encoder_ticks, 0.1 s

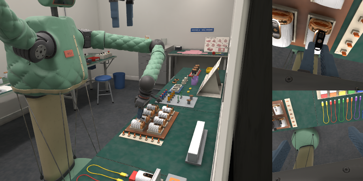R joints -19 132 31 105 129 -85 32, 676 -401 615, 0 0 -100, 0 -100 0, 110. L joints 82 23 -104 107 -89 78 -101, 604 -59 94, -24 1 -97, -8 -100 0, 13. Torso joints 738. Camera 958 -1064 624, -33 89 -33, 94 34 -3
1832,3545,2397,3244,3514,1083,2407,110,2986,2309,864,3265,1040,2933,896,13,738

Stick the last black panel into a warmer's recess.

1833,3545,2397,3244,3514,1083,2408,110,2984,2310,861,3270,1035,2930,901,10,738
